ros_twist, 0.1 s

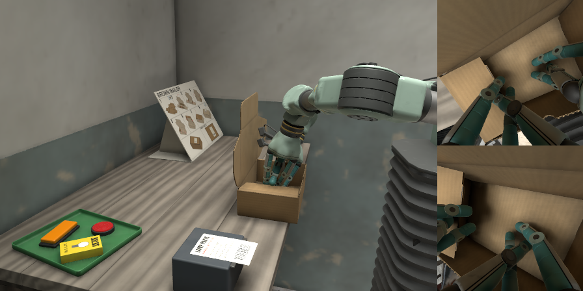R 547 -13 850, 27 43 -86, -35 -79 -50, 29, tips 0 34 130, 13 12 154, -14 7 155. L 557 44 894, 26 -6 -96, -12 -99 3, 28, tips 0 -31 132, 13 -12 156, -15 -8 156. Base. Camera 534 1005 1286, 18 -94 -29, -98 -19 0

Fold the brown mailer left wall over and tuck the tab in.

right_twist: {linear: {x: 0.000, y: 0.000, z: 0.000}, angular: {x: 0.00, y: 0.00, z: 0.00}}
right_gripper: {position: 0.053}
right_thumb: {thumb_x: 0.000, thumb_y: 0.000, thumb_z: 0.000}
right_index: {index_x: 0.000, index_y: 0.000, index_z: 0.000}
right_middle: {middle_x: -0.011, middle_y: 0.011, middle_z: -0.013}
left_twist: {linear: {x: 0.007, y: 0.050, z: 0.089}, angular: {x: -0.65, y: 0.09, z: 0.01}}
left_gripper: {position: 0.028}
left_thumb: {thumb_x: 0.000, thumb_y: 0.000, thumb_z: 0.000}
left_index: {index_x: 0.000, index_y: 0.000, index_z: 0.000}
left_middle: {middle_x: 0.000, middle_y: 0.000, middle_z: 0.000}
cmd_vel: {linear: {x: 0.000, y: 0.000}, angular: {z: 0.00}}
